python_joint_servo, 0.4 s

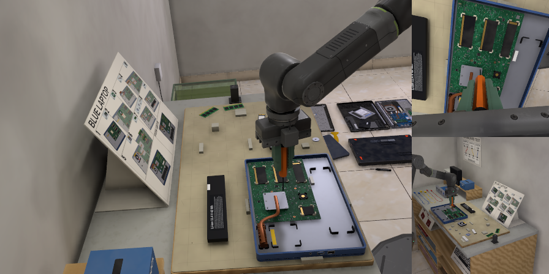R joints -52 42 71 0 67 -80, 457 405 131, 0 0 -100, -74 -67 1, 17. Torso joints 473. Base. Camera 226 1138 724, 42 -72 -55, -89 -44 -10
arm.servo_j([-0.909, 0.741, 1.241, 0.002, 1.164, -1.395])
arm.gripper.move(0.017)
torso.move(0.473)
base.move(0.000, 0.000, 0.000)

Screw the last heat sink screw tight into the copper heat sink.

arm.servo_j([-0.910, 0.740, 1.242, 0.001, 1.161, -2.307])
arm.gripper.move(0.000)
